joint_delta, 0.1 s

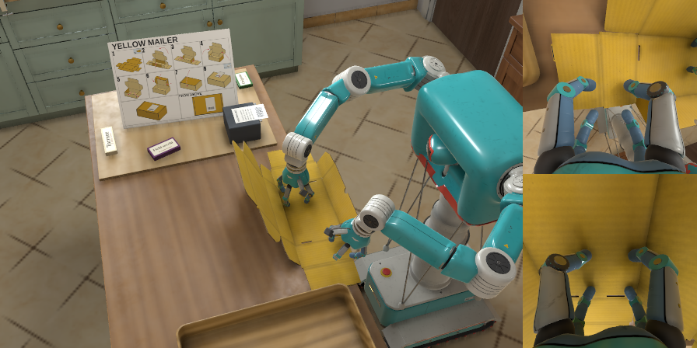R joints 111 18 -109 45 -52 78 -90, 591 -55 15, 1 0 -100, 65 -76 1, 70, tips 0 -42 123, 42 0 123, 0 42 123, -41 0 123. L joints 83 62 -59 96 -86 79 3, 544 213 75, 24 -26 -94, 61 -71 35, 55, tips 0 34 123, 34 0 123, 0 -34 123, -35 0 124. Torso joints 324. Base. Camera 986 1001 1329, -18 -66 -73, -96 28 -2

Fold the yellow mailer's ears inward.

R488488497483499502493501t500500500i512500501m500501500r496500501 L512489500422522525496499t500500500i500500500m500501500r500500500 B500500500
